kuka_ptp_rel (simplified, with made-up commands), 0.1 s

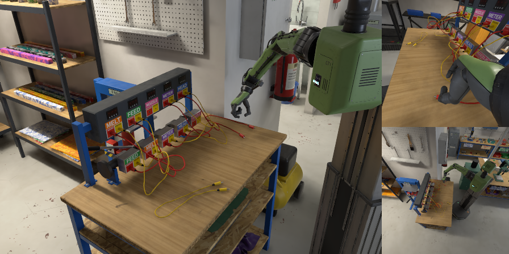R joints -61 74 56 59 80, 153 -565 114, -6 40 -92, 99 14 0, 15, tips 17 26 107, 17 68 108, 6 43 74, -10 41 66. Torso joints 913. Base. Camera 718 812 855, -18 -86 -47, -97 22 -3

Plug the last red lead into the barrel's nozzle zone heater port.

PTP_REL {A1 -0.09, A2 0.14, A3 -0.17, A4 0.31, A5 0.08}
GRIP(15.2)
SET_torso({t1 -5.9})
